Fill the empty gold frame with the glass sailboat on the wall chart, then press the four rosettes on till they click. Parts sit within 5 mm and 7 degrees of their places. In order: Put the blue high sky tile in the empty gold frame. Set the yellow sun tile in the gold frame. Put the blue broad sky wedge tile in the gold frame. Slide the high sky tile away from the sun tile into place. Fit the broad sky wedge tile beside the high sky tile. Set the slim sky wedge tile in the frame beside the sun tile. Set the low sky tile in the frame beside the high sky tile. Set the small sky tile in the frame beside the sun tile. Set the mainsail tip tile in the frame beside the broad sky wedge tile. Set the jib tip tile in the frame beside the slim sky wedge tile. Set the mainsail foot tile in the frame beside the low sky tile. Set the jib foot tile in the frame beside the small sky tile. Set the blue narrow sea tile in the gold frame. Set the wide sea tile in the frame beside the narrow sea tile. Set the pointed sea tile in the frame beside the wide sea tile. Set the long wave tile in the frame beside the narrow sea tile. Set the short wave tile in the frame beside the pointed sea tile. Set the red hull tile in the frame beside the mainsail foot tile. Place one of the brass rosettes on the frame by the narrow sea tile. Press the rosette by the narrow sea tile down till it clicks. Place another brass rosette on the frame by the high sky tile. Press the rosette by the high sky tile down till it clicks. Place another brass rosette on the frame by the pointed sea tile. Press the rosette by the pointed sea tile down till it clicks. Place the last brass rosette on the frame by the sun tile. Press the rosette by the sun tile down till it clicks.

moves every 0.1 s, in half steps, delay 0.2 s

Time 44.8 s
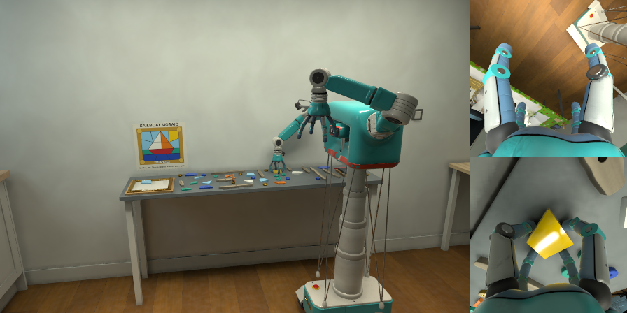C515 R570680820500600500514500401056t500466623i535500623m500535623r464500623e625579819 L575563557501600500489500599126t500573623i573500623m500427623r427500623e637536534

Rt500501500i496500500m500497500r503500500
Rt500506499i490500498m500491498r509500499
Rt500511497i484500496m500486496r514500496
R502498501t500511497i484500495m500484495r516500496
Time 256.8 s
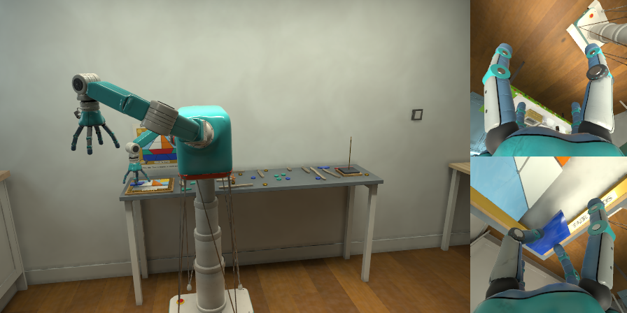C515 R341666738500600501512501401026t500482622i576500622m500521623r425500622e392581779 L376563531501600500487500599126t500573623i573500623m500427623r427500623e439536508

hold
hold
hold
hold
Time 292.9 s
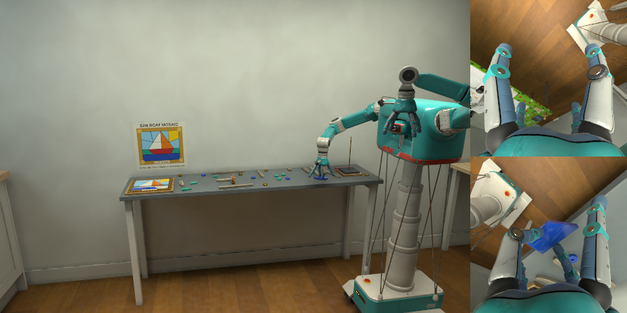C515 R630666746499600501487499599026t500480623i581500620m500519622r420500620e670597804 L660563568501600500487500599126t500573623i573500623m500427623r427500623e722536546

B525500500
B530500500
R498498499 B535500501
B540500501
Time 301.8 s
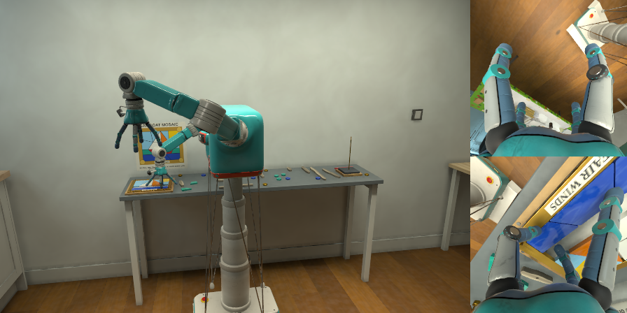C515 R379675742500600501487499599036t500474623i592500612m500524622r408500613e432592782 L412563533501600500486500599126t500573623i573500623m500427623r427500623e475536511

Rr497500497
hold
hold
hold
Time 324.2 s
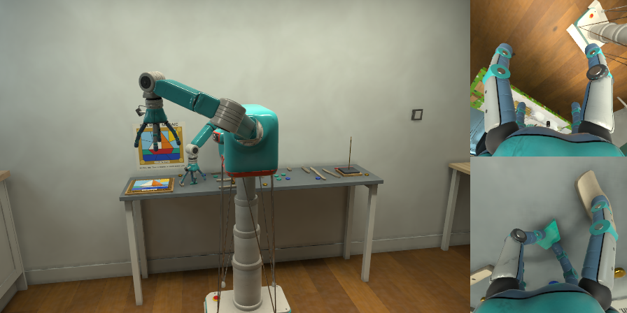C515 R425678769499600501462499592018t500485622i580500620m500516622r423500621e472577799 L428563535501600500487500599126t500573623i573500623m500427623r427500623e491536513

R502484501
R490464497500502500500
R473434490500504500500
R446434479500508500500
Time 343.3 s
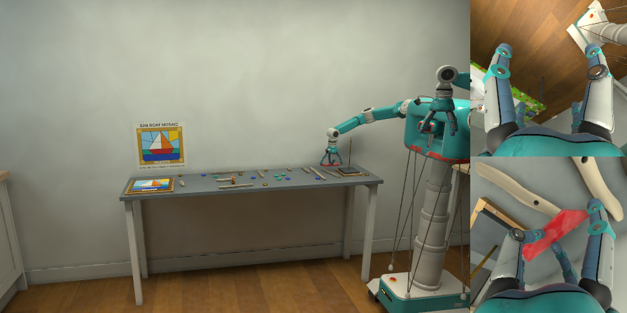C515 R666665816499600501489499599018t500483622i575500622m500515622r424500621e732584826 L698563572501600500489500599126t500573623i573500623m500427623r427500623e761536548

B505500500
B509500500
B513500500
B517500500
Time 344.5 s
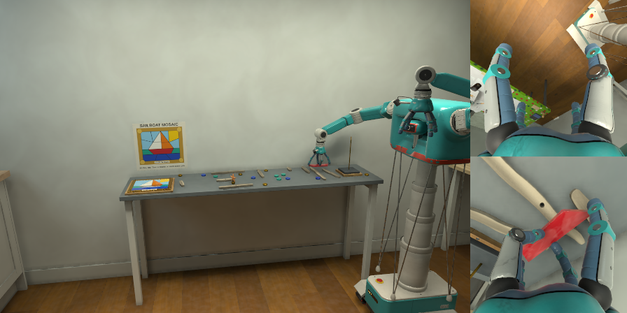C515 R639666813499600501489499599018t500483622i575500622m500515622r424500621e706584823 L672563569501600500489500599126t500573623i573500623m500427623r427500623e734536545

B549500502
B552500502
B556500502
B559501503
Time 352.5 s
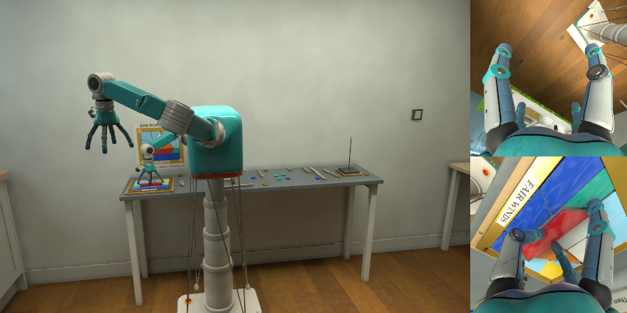C515 R359672749499600501487499599018t500483622i575500622m500515622r424500621e416590784 L387563531501600500487500599126t500573623i573500623m500427623r427500623e450536509

R500504500
R503506500
R502508501
R502508501
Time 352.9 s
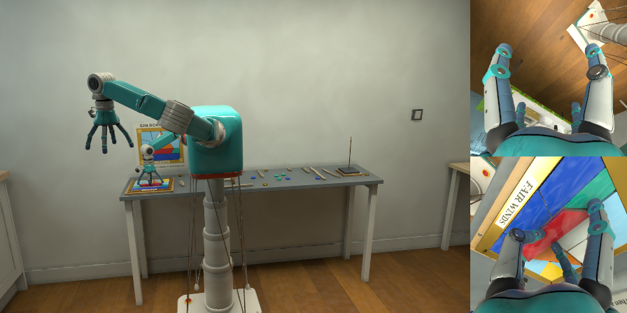C515 R359673749499600501488499599018t500483622i575500622m500515622r424500621e416591784 L387563531501600500487500599126t500573623i573500623m500427623r427500623e450536509

hold
hold
hold
hold
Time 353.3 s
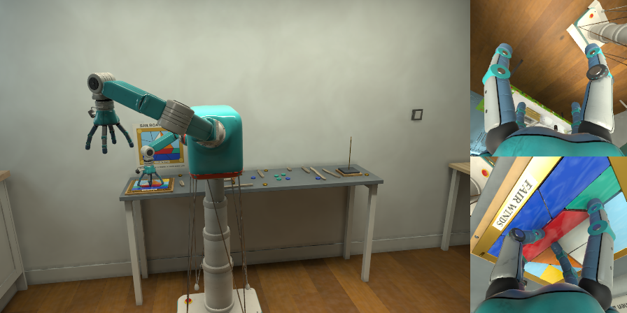C515 R359675749499600501488499599018t500483622i575500622m500515622r424500621e416592783 L387563531501600500487500599126t500573623i573500623m500427623r427500623e450536509

hold
R500498500t500507497i502500499m500489494r498500500
R500500500t500502499i510500495m500497498r492500496
Rt500495501i512500493m500506501r485500492
Rt500493501i517500488m500510501
Rt500493501i513500490r489500492
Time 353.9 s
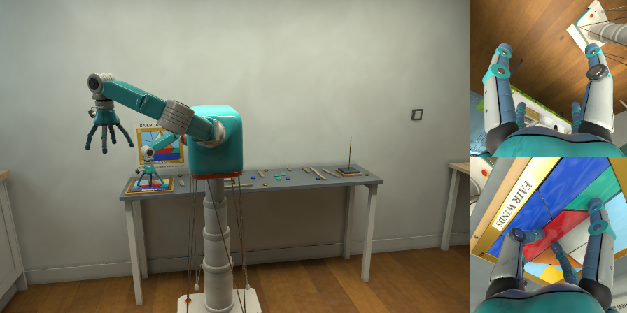C515 R359675749499600501488499599018t500483622i578500621m500514622r422500621e416592783 L387563531501600500487500599126t500573623i573500623m500427623r427500623e450536509

R502494501r492500494
R502484501r494500495
R503468500i502500498
R501438498e500460514
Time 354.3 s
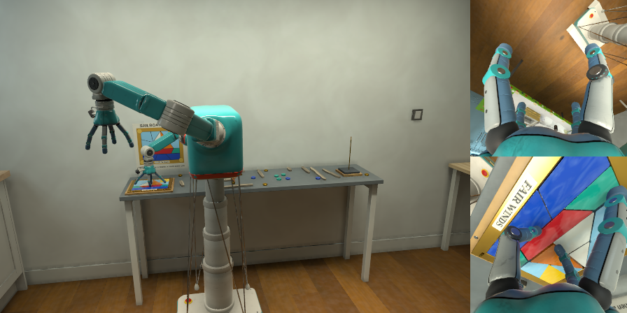C515 R359675749499600501488499599034t500476623i594500610m500523623r408500612e416592783 L387563531501600500487500599126t500573623i573500623m500427623r427500623e450536509

R501418498
R502442501
R502476501i500500501
hold
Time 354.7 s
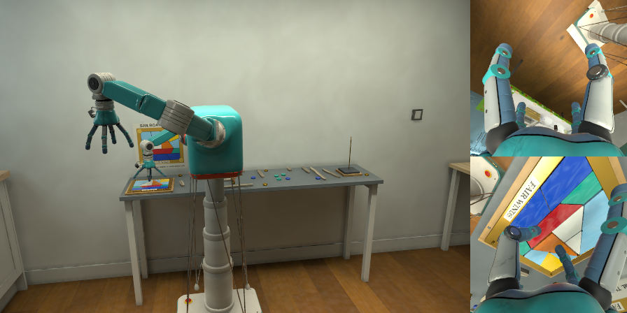C515 R359662749499600502488498599035t500476623i596500608m500524623r404500608e416583787 L387563531501600500487500599126t500573623i573500623m500427623r427500623e450536509

Ri500500501
R501498498
Rt500493503i497500503m500507503r503500503
Rt500481504i490500507m500522505r511500508
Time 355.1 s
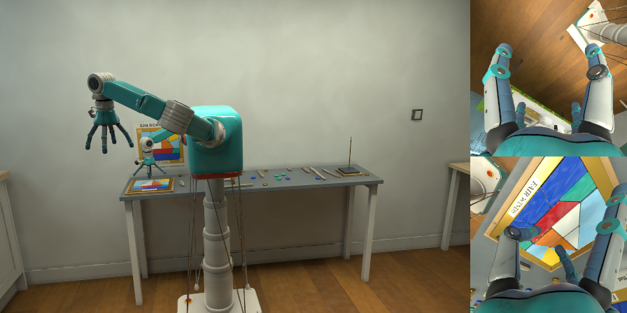C515 R359661749499600501488499599035t500476623i596500609m500524623r404500608e416583787 L387563531501600500487500599126t500573623i573500623m500427623r427500623e450536509

Rt500462502i483500511m500536502r518500512
Rt500461498i481500511m500540498r520500512
Ri486500508m500530496
Rt500485497i492500504m500517496
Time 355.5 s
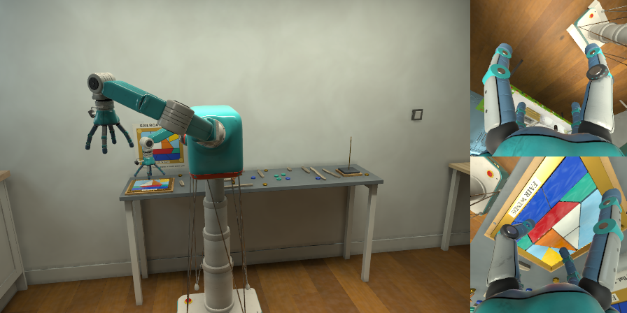C515 R359661749499600501488499599088t500448627i584500618m500549628r416500618e416583787 L387563531501600500487500599126t500573623i573500623m500427623r427500623e450536509

Rt500493498
hold
R503494500500498500500t500504499i495500500m500497499r505500500
R517470497500488500500t500513500i488500500m500488500r513500500
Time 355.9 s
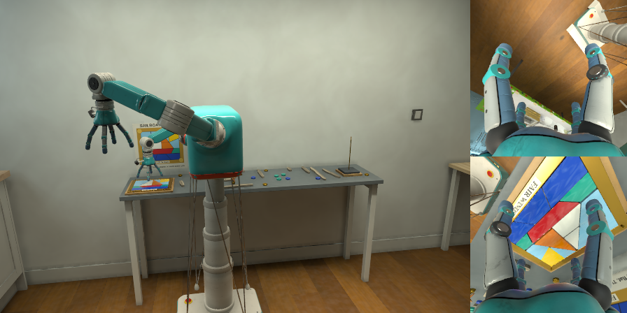C515 R359661749499600501488499599126t500427624i573500623m500572624r426500623e416583787 L387563531501600500487500599126t500573623i573500623m500427623r427500623e450536509

R535448493500474500500i489500500
R567458486500450500500t500510500i489500500m500489500r510500500
R594484482500430500500t500507500i489500500m500489500r511500500
R606496480498422499500t500506500i489500500m500489500r511500500
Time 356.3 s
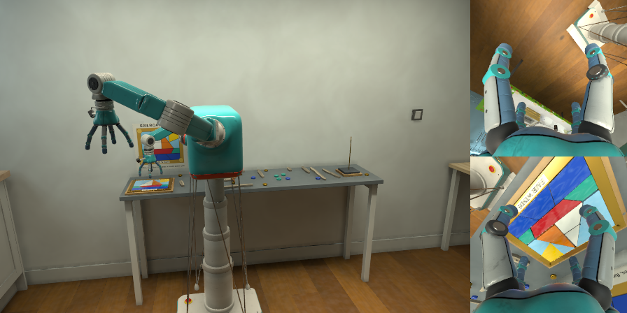C515 R363655748499600501478498598112t500437623i563500624m500563624r437500624e418579789 L387563531501600500487500599126t500573623i573500623m500427623r427500623e450536509

R601498479500424497500t500505500i490500500m500489500r511500500
R576498483501440498500t500505500i489500500m500489500r511500500
R550498489500462500500t500507500i489500500m500489500r511500500
R523498495498482499500t500508500i489500500m500489500r511500500
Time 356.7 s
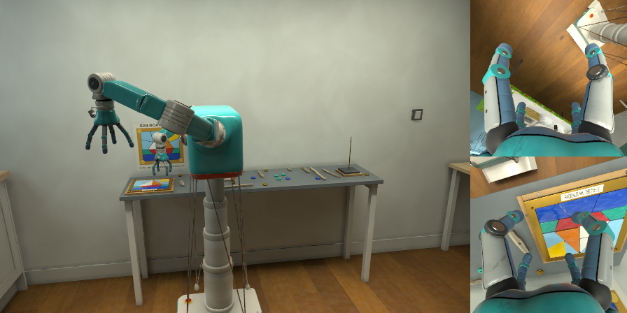C515 R383654744499600501431498572092t500445623i551500624m500550624r449500623e427570793 L388563531501600500487500599126t500573623i573500623m500427623r427500623e450536509

Rt500509500i488500500m500488500r512500500
Rt500508500i488500500m500487500r512500500
Rt500510500i487500500m500488500r513500500
R502498501t500512499i494500499m500494499r506500499
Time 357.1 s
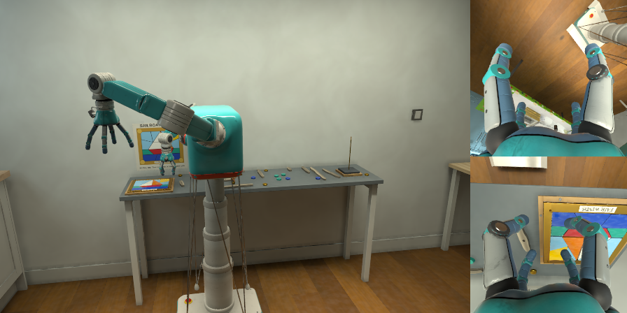C515 R390654742499600501419499559067t500456623i537500624m500536624r464500624e429568794 L387563531501600500487500599126t500573623i573500623m500427623r427500623e450536509

Rt500512499i494500499m500495499r505500499
Rt500505500m500497499r503500499
R500498500t500502499i491500498m500491498r509500498 B499500500
Rt500504500i499500500m500499500r501500500 B496500500
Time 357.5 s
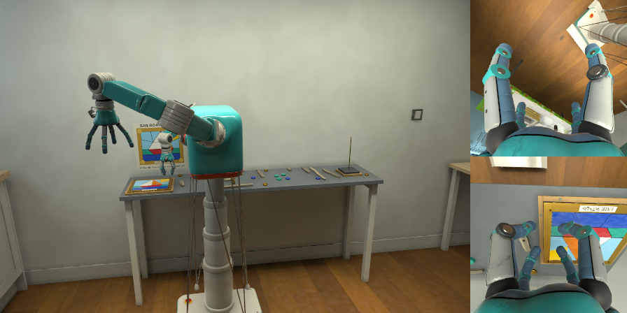C515 R390654742499600501419499559045t500469623i527500623m500527623r473500623e429568794 L387563531501600500487500599126t500573623i573500623m500427623r427500623e450536509

B492500500
B488500500
Rt500501500i498500500m500498500r502500500 B485500500
Rt500504498i491500497m500491497r509500497 B481500500
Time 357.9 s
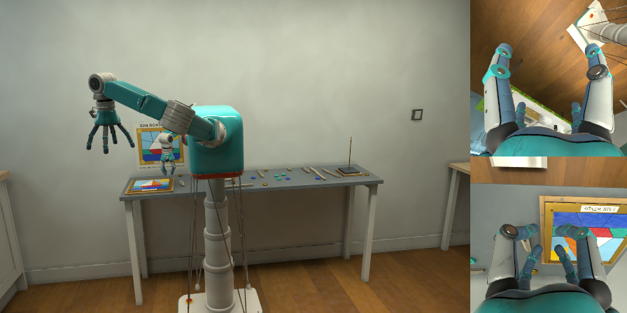C515 R392654743499600501419499559038t500473623i524500623m500524623r475500623e432568794 L390564531501600500487500599126t500573623i573500623m500427623r427500623e454536509

Rt500501500i499500500m500499500r501500500 B477500499
Ri503500501m500503501r497500501 B474500499
Rm500506502 B470500499
B466500499
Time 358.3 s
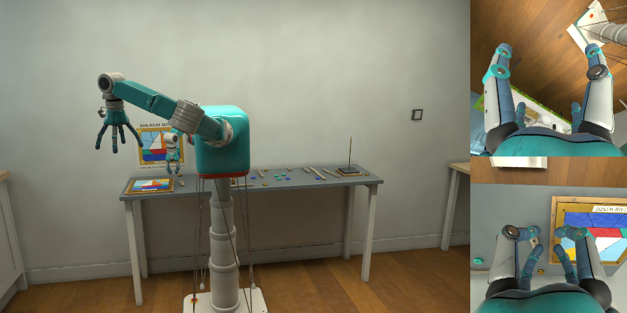C515 R401654744499600501419499559032t500475622i521500622m500521622r479500622e442568796 L398564532501600500487500599126t500573623i573500623m500427623r427500623e463536510

B463500499
Ri501500500 B460500499
B456500498
B454500498
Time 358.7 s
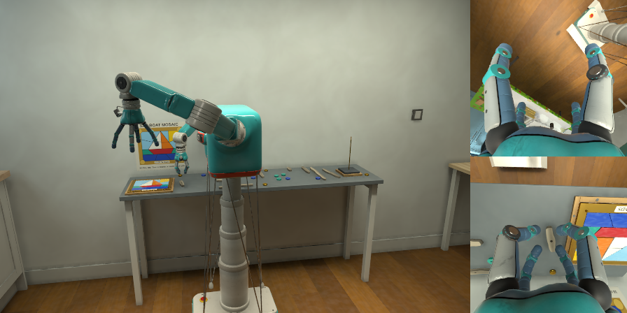C515 R416654746499600501419499559038t500474623i525500623m500525623r475500623e457568798 L413563534501600500487500599126t500573623i573500623m500427623r427500623e479536512

B451500499
B448500499
B445500499
B443500499
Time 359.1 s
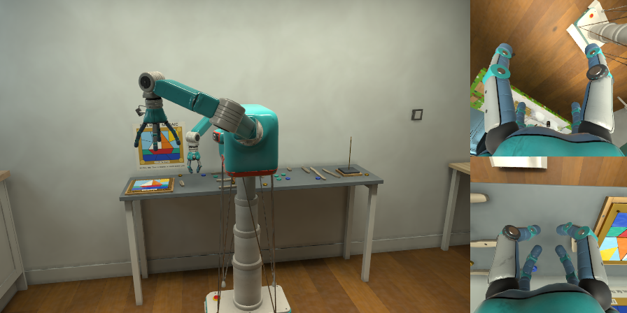C515 R433654748499600501419499559038t500474623i525500623m500525623r475500623e473568800 L430563537501600500487500599126t500573623i573500623m500427623r427500623e494536514

B439500499
B437500499
B436500499
B434500499
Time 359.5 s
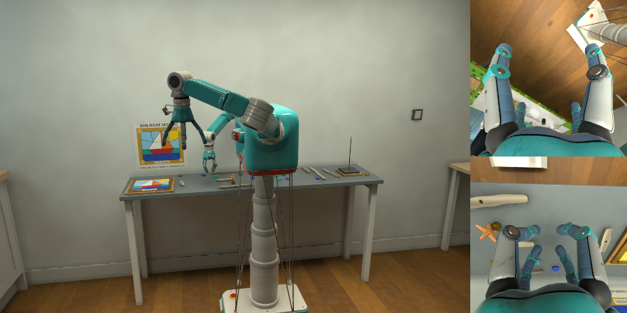C515 R462654752499600501420499559038t500474623i525500623m500525623r475500623e504568804 L458563541501600500487500599126t500573623i573500623m500427623r427500623e524536519

B432500498
B431500498
B428500499
B426500499
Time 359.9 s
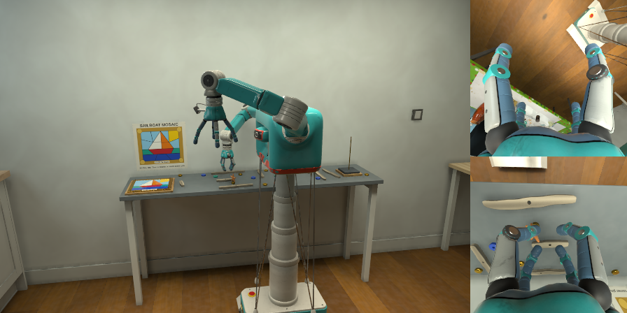C515 R486654756499600501420499560038t500474623i525500623m500525623r475500623e526568807 L482563544501600500487500599126t500573623i573500623m500427623r427500623e545536521

B425500499
B425500498
B424500498
B423500498
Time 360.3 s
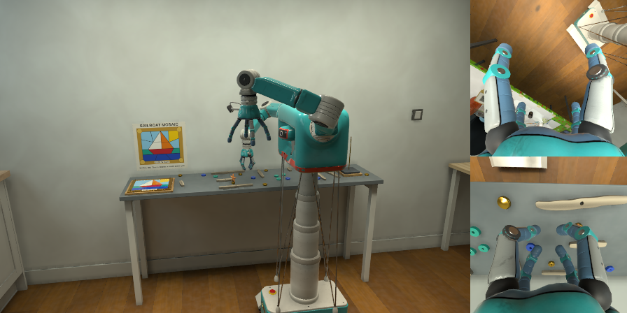C515 R518654760499600501420499560038t500474623i525500623m500525623r475500623e558568811 L514563548501600500488500599126t500573623i573500623m500427623r427500623e576536525

B423500499
B423500499
B423500499
B422500498
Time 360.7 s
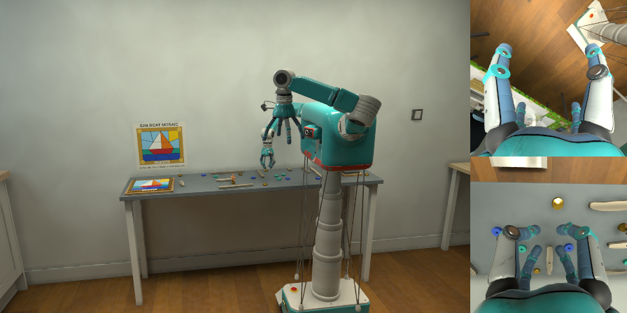C515 R551654764499600501420499560038t500474623i525500623m500525623r475500623e591568815 L546563552501600500488500599126t500573623i573500623m500427623r427500623e609536529

B424500498
B423500498
B425500499
B425500498
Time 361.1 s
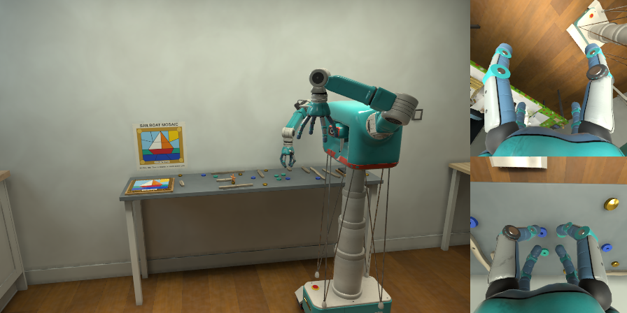C515 R589654769499600501420499560038t500474623i525500623m500525623r475500623e633568820 L583563557501600500488500599126t500573623i573500623m500427623r427500623e649536534

B426500498
B427500498
B429500498
B430500498
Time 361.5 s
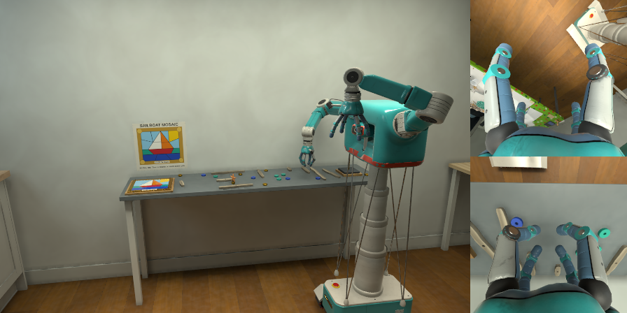C515 R621654773499600501420499560038t500474623i525500623m500525623r475500623e664568824 L615563561501600500488500599126t500573623i573500623m500427623r427500623e681536538

B431500498
B434500498
B436500498
B438501498
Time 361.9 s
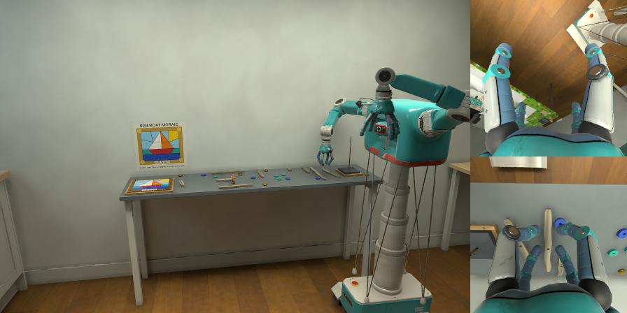C515 R647654776499600501420499560038t500474623i525500623m500525623r475500623e687568827 L640563564501600500489500599126t500573623i573500623m500427623r427500623e703536541

B439501497
B443500499
B445500500
B449500500
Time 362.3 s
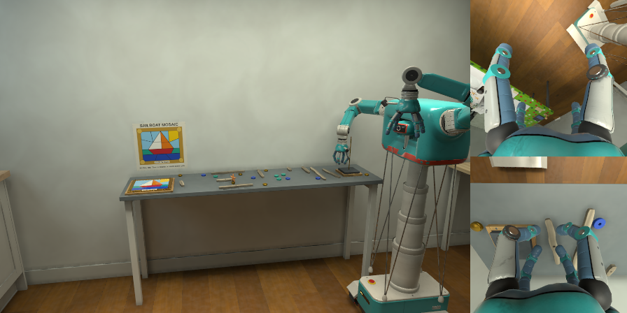C515 R674654779499600501421499561038t500474623i525500623m500525623r475500623e714568830 L666563568501600500489500599126t500573623i573500623m500427623r427500623e729536544

B451500500
B454500499
B458500499
B461500499
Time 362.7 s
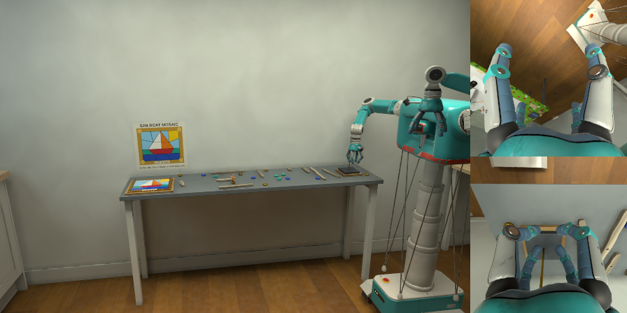C515 R699654782499600501421499561038t500474623i525500623m500525623r475500623e742568833 L691563570501600500489500599126t500573623i573500623m500427623r427500623e756536547

B464500499
B467500499
B470500499
B474500499
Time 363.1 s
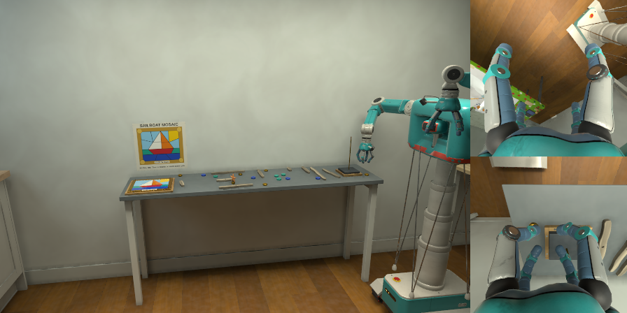C515 R715654784499600501421499561038t500474623i525500623m500525623r475500623e758568834 L708563572501600500489500599126t500573623i573500623m500427623r427500623e772536549

B478500499
B482500499
B485500499
B489500499
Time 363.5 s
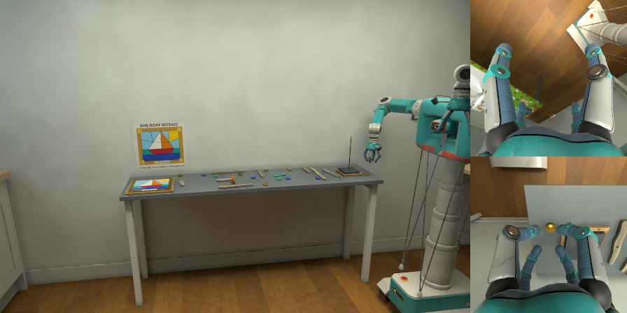C515 R725654785499600501421499561038t500474623i525500623m500525623r475500623e765568835 L718563573501600500489500599126t500573623i573500623m500427623r427500623e780536549

B493500499
B496500499
hold
hold
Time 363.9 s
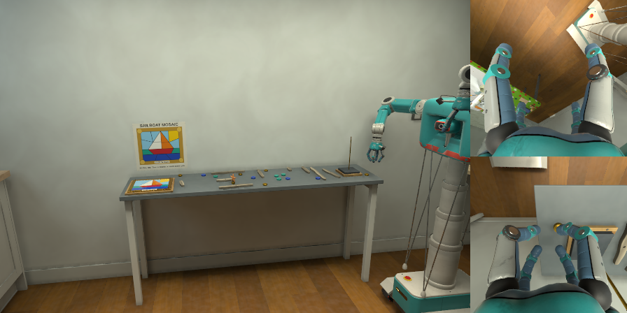C515 R730654785499600501421499561038t500474623i525500623m500525623r475500623e771568836 L722563574501600500489500599126t500573623i573500623m500427623r427500623e784536550

hold
R493508507
R478522516
R463540528
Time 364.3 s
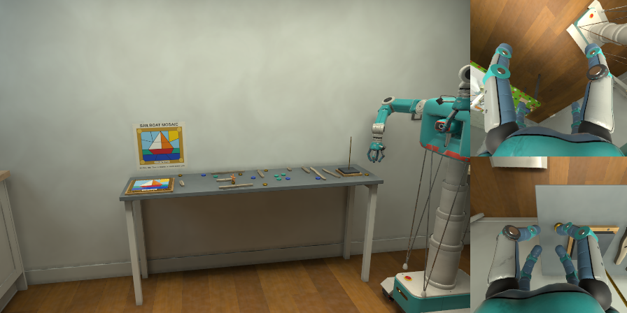C515 R731654786499600501421499561038t500474623i525500623m500525623r475500623e771568836 L722563574501600500490500599126t500573623i573500623m500427623r427500623e785536550

R453552535500498500500
R458544531
R472530522
R487512511
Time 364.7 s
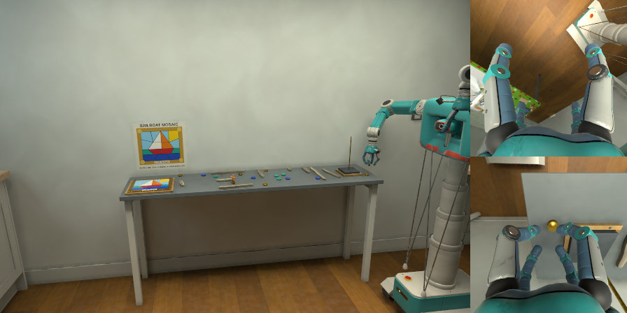C515 R722663792500600501421499561038t500474623i525500623m500525623r475500623e769576835 L722563574501600500490500599126t500573623i573500623m500427623r427500623e785536550

R498502503
hold
hold
hold
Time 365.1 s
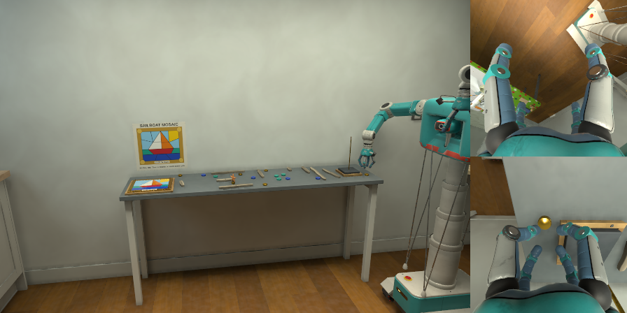C515 R719666794499600501420499561038t500474623i525500623m500525623r475500623e768577834 L722563574501600500490500599126t500573623i573500623m500427623r427500623e785536550

R510510497
R518524496
R514544498
R503556500
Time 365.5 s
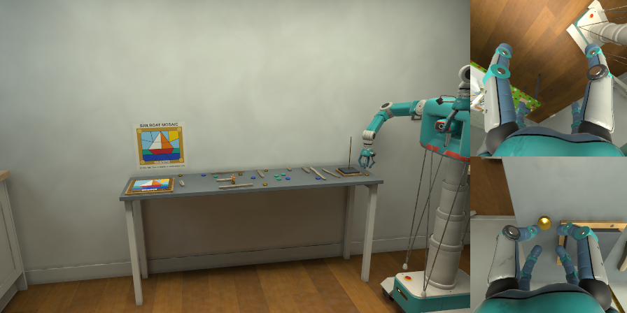C515 R721668793499600501421499561038t500474623i525500623m500525623r475500623e769579834 L722563574501600500490500599126t500573623i573500623m500427623r427500623e785536550

R501550498
R502534501
R502516501
hold
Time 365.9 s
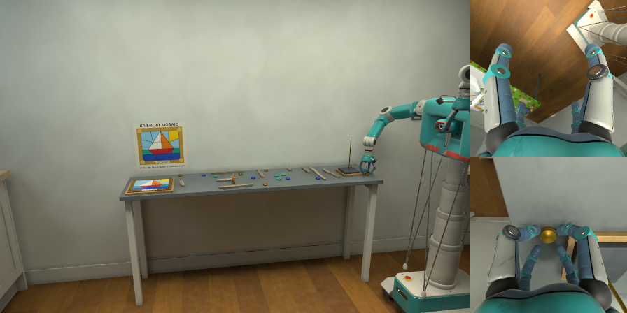C515 R721678793499600501421499561038t500474623i525500623m500525623r475500623e768585832 L722563574501600500490500599126t500573623i573500623m500427623r427500623e785536550

hold
R500498500
hold
hold
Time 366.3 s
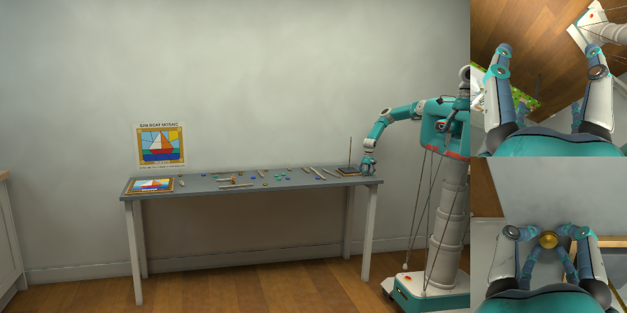C515 R722680793499600501421499561038t500474623i525500623m500525623r475500623e768587832 L722563574501600500490500599126t500573623i573500623m500427623r427500623e785536550

Rt500504500i495500500m500495500r505500500
hold
Rt500504500m500495500r505500500
Rt500504500i495500500m500494500r505500500
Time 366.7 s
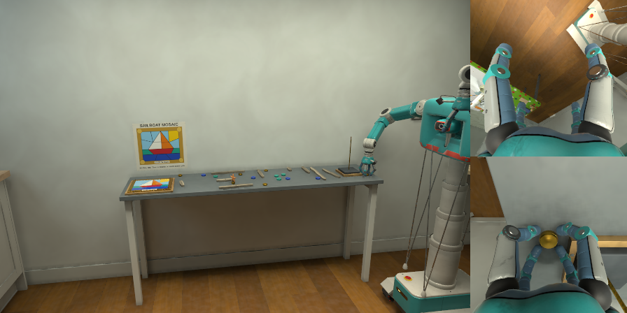C515 R721680793499600501421499561036t500475623i525500623m500525623r475500623e768587832 L722563574501600500490500599126t500573623i573500623m500427623r427500623e785536550

Rt500504500i495500500m500495500r505500500
Rt500504500i495500500m500494500r505500500
Rt500502499i496500498m500496498r504500498
Rt500506497i490500495m500489495r511500495
